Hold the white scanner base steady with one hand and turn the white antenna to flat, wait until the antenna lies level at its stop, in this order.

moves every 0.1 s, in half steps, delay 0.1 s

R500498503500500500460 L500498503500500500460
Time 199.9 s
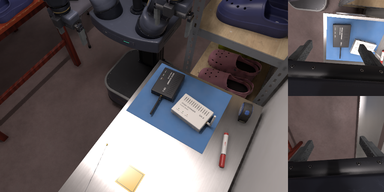C559 R423658414500600500584500446110e408591491 L519644407500600500584500446110e545587480

R506500500499502499460 L494498500500500500460
R515504498500506497460 L486498495499500499460
R532510494502512491500 L474498485497502497500
R552514487502520486460 L460498475498504496460
R571518477500528482460 L448496465498504496460
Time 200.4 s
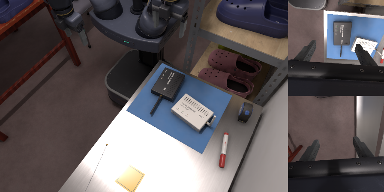C559 R430661412506600501579496438070e409592488 L514644403502600499583498445079e544586475

R588524471500534476460 L438496455497504495460
R597524466500540473460 L435496447497504492460
R604524461501542472460 L433496440497506492460
R609522458501544469461 L435498434495506493465
R612522455501546469500 L441498431495506493500
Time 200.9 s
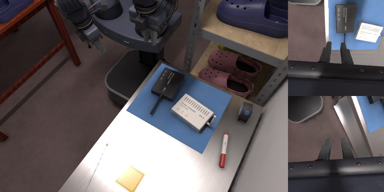C559 R454667403527596497552483416017e414595480 L498643389508600497580492441014e538585458

R615520452501546469500 L446498425495506493500
R610520451500546470500 L456498420495506493500
R612520450500546467500 L465500416495506493500
R609518447500546467500 L479502412495504493500
R607518446501546469500 L496504411495504493500
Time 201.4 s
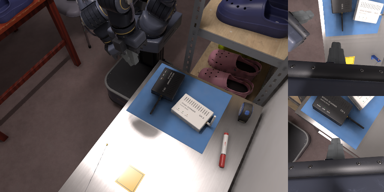C559 R485673390549585482506476403000e424601470 L486643366515599493576484438000e526589435

R607518446500546470500 L513506413495506493500
R603518444500546470500 L528506423495506493500
R602520443498546469500 L539506435495504493500
R593522444500544470500 L542506449495504493500
R588524447500542473500 L539506462497504495500
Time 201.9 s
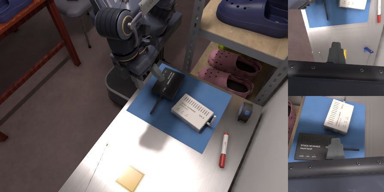C559 R516680372559569458455485412000e444612461 L493646343521597489572477435000e517598419

R579526450499538475500 L531504474
R568524454499534477500 L520502486499502499500
R554524460499530480500 L510500495
R541522469499524483500 L501498501499500499500
R527518476498518487500
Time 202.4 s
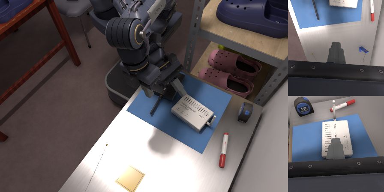C559 R532687361556559442430497428000e460624459 L499647339522597489571476434000e517600417

R516512485498512493500
R508506494498506496500 L500498503
hold
hold
hold
hold
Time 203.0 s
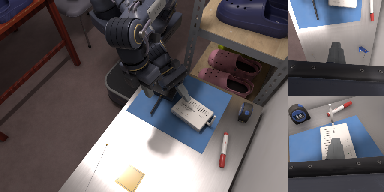C559 R536690358555556438425500434000e465630458 L499647339523597488571475434000e517600417

L499498504
R499496504 L498496506
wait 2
R499498504
hold
R500500503
R500514500
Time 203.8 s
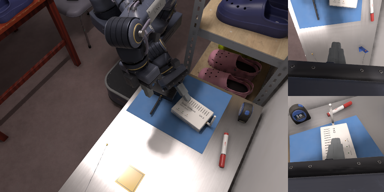C559 R536689358555556438425500434000e465629458 L498647339523597488571475434000e517600417

R500530500
R499542499
R499542499500502500500
R499540501
R500534503
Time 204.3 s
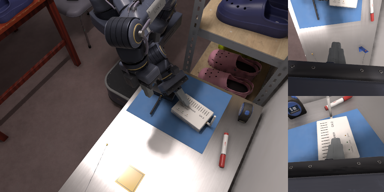C559 R536699357554556437424500435000e466634456 L498647339523597488571475434000e517600417

R499530504
R498534506
R499532507
R496528507
R493526505 L500498503
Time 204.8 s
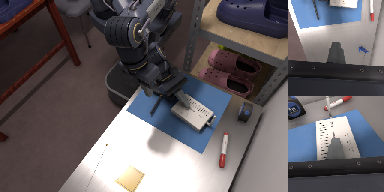C559 R536699357555553436424500435000e465636454 L498647339523597488571475434000e517600417

R487522502
R482520500
R477518496
R474518493
R474516493
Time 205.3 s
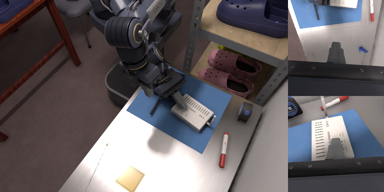C559 R532699354555554436424500435000e462636453 L498647340523597488571475434000e517600417

R475516492
R477516493
R478516494
R486516498
hold
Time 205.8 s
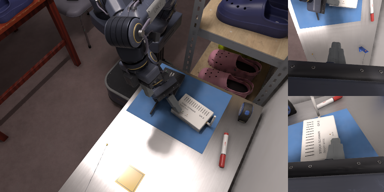C559 R527699351555554436424500435000e459637451 L498646340523597488571475434000e517600417

hold
R498516506
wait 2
R499516507503498503540
R499512507504498504540
R499508510506496505540
R502500513507494507540
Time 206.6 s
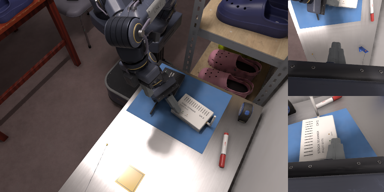C559 R526699351555556438425500434013e458637451 L498647339523597488571475434000e517600417

R507494517509494508540
R511488521509494508540
R514484523507494507540
R514490526507492507540
R513496525508492509539
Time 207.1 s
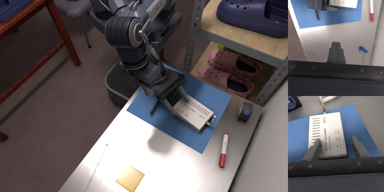C559 R529698356555563445429500430078e462635453 L498646340523597488571475434000e517599417

R511498523506494508500
R513500522506496505500
R508504518504496504500
R505504512503496503500
hold
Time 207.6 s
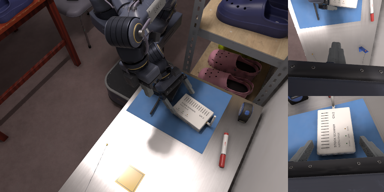C559 R532698361553569451433500426110e465635455 L498646340523597488571475434000e517599417

hold
hold
R500504503 L500498503
R503512503499502499500
R501518501497502497500
R500518503
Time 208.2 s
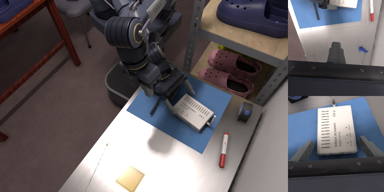C559 R533701361554569451432500426110e465636455 L498646339523597488571475434000e517599417

R499516501
R500510503
R500504503
hold
R499498501499500501460
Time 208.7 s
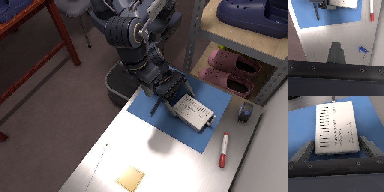C559 R533704361554568451432500426110e465637454 L498646339523597488571475434000e517599417

R497498503499500501460
R499498504500500500460
hold
hold
R500498503499500499460
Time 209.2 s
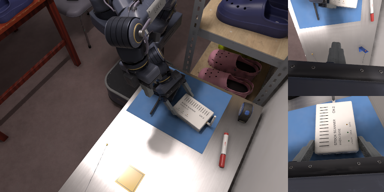C559 R533704361553569451432500426100e465637455 L498646339523597488571475434000e517599417

R499498501499500499490
R496498499500502500490
R490498496500504500490
R484498494500506500500
R480498490500506500500
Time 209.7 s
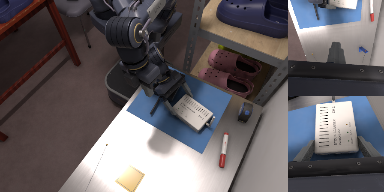C559 R531704359552569449430500428099e465637455 L499647339523597488571475434000e517599417

R478498489499508499500
R478498489499508499500
R483498493500506500500
R487498494500504500500
hold
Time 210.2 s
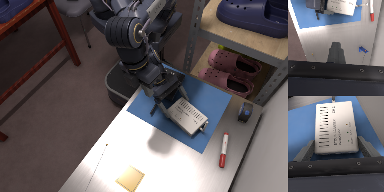C559 R526704356550568446427500432099e464637454 L498647339523597488571475434000e517599417

R496498502
hold
hold
hold
L500502503
L504510501501502501500
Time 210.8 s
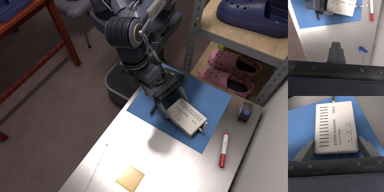C559 R526704356549568446426500432099e464637454 L498647339523597488571475434000e517599417

L508520500504506501500e498502496
L513532498506508500500e494502498
L520542496507510501500e493502499
L528548496507510504500e494502500
L537554498506510505500e493500502
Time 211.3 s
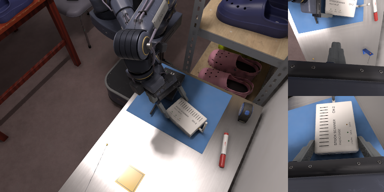C559 R526704356549568446426500432099e464636454 L502655338521597492566479428000e517600417

L545558497506510505500e493500502
L552554498503508505500e492500500
L562552499500504506500e492498500
L568548502498502506500e492498500
L574540501496500504500e493500499
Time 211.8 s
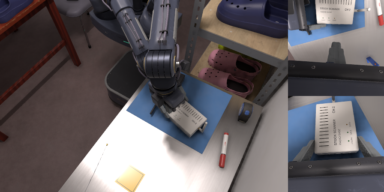C559 R526704356549568446426500432099e464636454 L517671337515599494562486423000e515599418

L575532503495498503500e493502499
L571522504492496503500e493500499
L568516505490496502500e492500500
L560508505490496499500e493500499
L548506506491496498500e494502498
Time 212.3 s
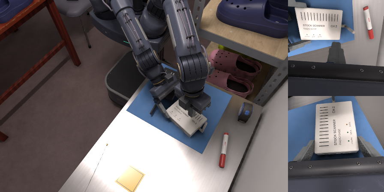C559 R526704356549568446426500432099e464636454 L538679337513598487565482426000e513598418

L536502505494496498500e497502497
L517498505e498502496
L507498504
hold
hold
hold
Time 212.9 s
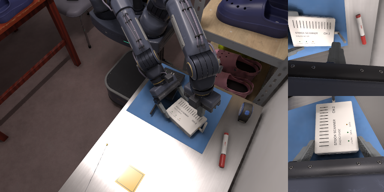C559 R526704356549568446426500432099e464636454 L543679338514598485566479428000e512598418

L497502503
L497508503
L500518503
L501524501
L503528500
L504528498
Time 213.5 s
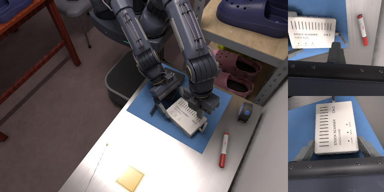C559 R526704356549568446426500432099e464636454 L543684338514598485566479428000e512599417

L508524491
L515518484
L520508480
L523500477
L524498476
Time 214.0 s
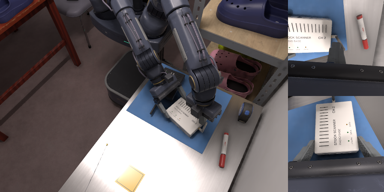C559 R526704356549569446426500432099e464636454 L546690334514598485566480428000e513604412

L524500476
L523506475
L521512476
L520516480
L519518482
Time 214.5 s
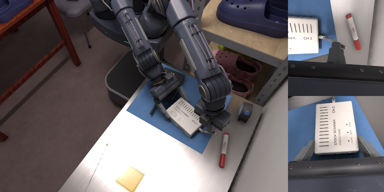C559 R526704356549569446426500432099e464636454 L553692326514598485566480428000e517613404

L516522485
L515526486
L512526489
L508524494
L504520496
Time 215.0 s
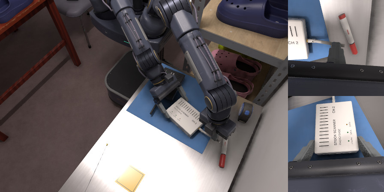C559 R526704356549569446427500432099e464636454 L557699322514598485566480428000e520619400

L503516497
L503512500
L501508501
L500506503
L499506501
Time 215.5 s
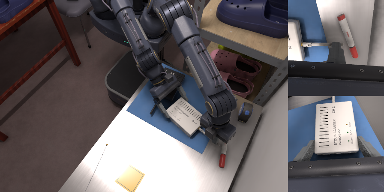C559 R526704356549568446427500432099e464636454 L558703321514598485566479428000e520621399

hold
hold
hold
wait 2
L499492504
R499498501499502499514 L497482503500500500540
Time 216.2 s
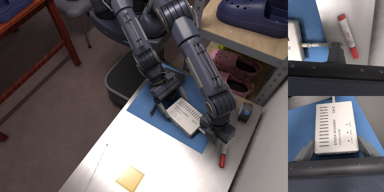C559 R526704356549568446426500432099e464636454 L558703321514598485566479428000e520621399

L497464503500500500540
R500498503500500500500 L496448502500500500540
L492442503499500499540e492486509
L489440503499500499540e491484510
L483440504500502500540e495486509
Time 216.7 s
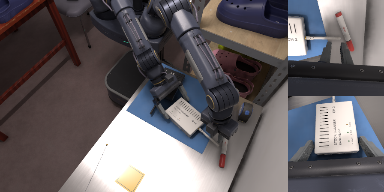C559 R526704356549568446426500433110e464637454 L557692321514598485566479428028e519618401

R499494501 L483442504500500500540e495486509
R497486503 L480450504500500500540e493490507
R496472504 L478456504500500500540
R492452512 L483468504500500500532
R486440519 L489480503
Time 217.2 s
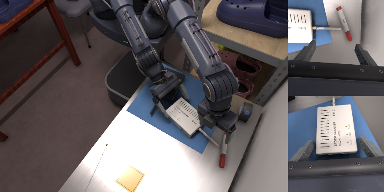C559 R526700357549568446426500433110e464635455 L552679321514598485566479428100e517613404

R476440530 L495490503
R470448537
R472460534
R479478527
R488492516
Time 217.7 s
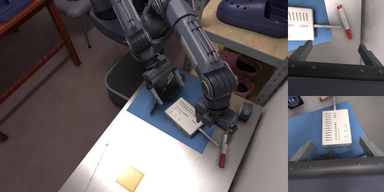C559 R519687364549568446426500433110e458617462 L551677321514598485566479427110e517613404

hold
hold
hold
R499498501
hold
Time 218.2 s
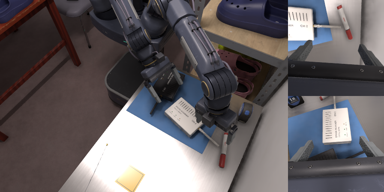C559 R518686365549568446426500433110e457616462 L551678321514598485566479427110e517613404

hold
hold
hold
hold
hold
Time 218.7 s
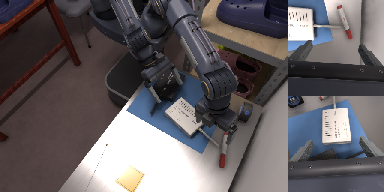C559 R518686365549568446426500433110e457617462 L551678321514598485566479427110e517613404

hold
hold
hold
hold
hold
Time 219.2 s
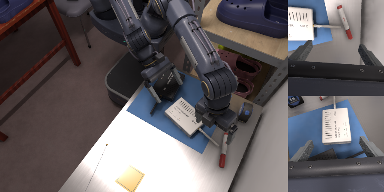C559 R518686365549568446426500433110e457617462 L551678321514598485566479427110e517613404

done
